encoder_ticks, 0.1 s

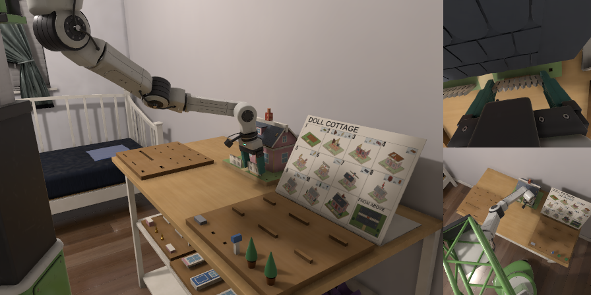R joints 31 54 72 49 -48 -69 -21, 626 -537 851, 9 -15 -98, -84 -54 0, 86. Torso joints 573. Base. Camera -625 -454 1314, 96 3 -29, 2 -100 -3
2397,2657,2864,2609,1506,1259,1803,86,573,0,0,2048

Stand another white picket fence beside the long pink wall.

2405,2652,2860,2590,1509,1273,1810,77,573,0,0,2048
